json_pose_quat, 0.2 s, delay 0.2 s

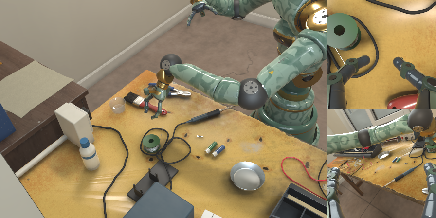R 346 -86 240, 7 99 -7, 92 -9 -37, 83, tips 0 -50 96, 0 49 97. L 560 163 69, 48 28 -83, 52 -86 0, 23, tips 0 17 96, 0 -17 96. Camera 545 890 792, -3 -72 -70, -99 11 -7
{"right": {"position": [0.346, -0.086, 0.240], "rotation": [0.551, -0.620, -0.387, -0.402], "gripper": 0.083, "thumb": [0.000, -0.050, 0.096], "index": [0.000, 0.049, 0.097]}, "left": {"position": [0.560, 0.163, 0.069], "rotation": [0.076, -0.921, -0.257, -0.281], "gripper": 0.023, "thumb": [0.000, 0.017, 0.096], "index": [0.000, -0.017, 0.096]}}

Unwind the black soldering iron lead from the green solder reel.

{"right": {"rotation": [0.550, -0.620, -0.388, -0.402]}, "left": {"position": [0.562, 0.168, 0.061], "gripper": 0.024}}
